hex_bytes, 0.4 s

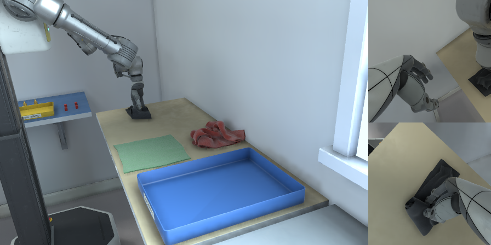R -261 531 1569, 27 71 -65, -28 70 65, 3, tips 18 46 134, 26 65 136, 6 67 135, -11 61 131. L -366 393 1796, 0 100 0, -94 0 -35, 50, tips 13 -17 134, 25 -84 135, 6 -84 136, -11 -84 131. Base. Camera 571, -2 37 93, 100 6 0

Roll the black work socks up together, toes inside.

80080080080080080093A7C05C685C81396682F8018D28228008C87F1800800800800800800847800800800800800800800800800800800800800800800
